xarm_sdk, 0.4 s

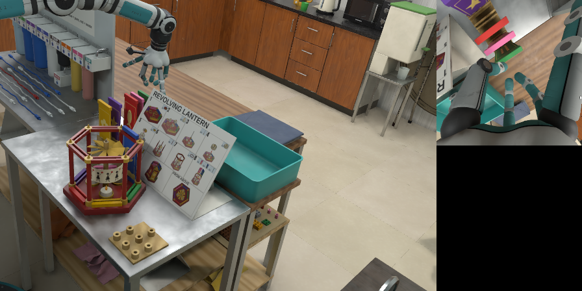R 806 -4 1051, 1 21 -98, 100 2 1, 22, tips 0 -19 147, 113 -37 129, 11 15 146, -11 15 146, -111 -36 131. Base. Camera -258 -1159 1715, 70 51 -50, 65 -75 14
arm.set_servo_cartesian([806.2, -4.2, 1050.6, 179.2, -11.9, 91.1])
arm.set_gripper_position(116)
arm.move_thumb(0.0, -18.9, 146.7)
arm.move_index(113.1, -36.7, 129.0)
arm.move_middle(11.0, 14.8, 146.1)
arm.move_ring(-11.3, 15.4, 146.3)
arm.move_little(-111.5, -36.0, 130.6)
base.move(0.0, 0.0, 0.0)

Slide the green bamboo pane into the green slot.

arm.set_servo_cartesian([800.0, 10.5, 1032.5, 180.0, -13.0, 86.8])
arm.set_gripper_position(120)
arm.move_thumb(0.0, -19.4, 146.2)
arm.move_index(113.1, -36.6, 129.2)
arm.move_middle(11.3, 15.0, 146.3)
arm.move_ring(-11.4, 15.7, 146.4)
arm.move_little(-112.9, -36.6, 129.0)
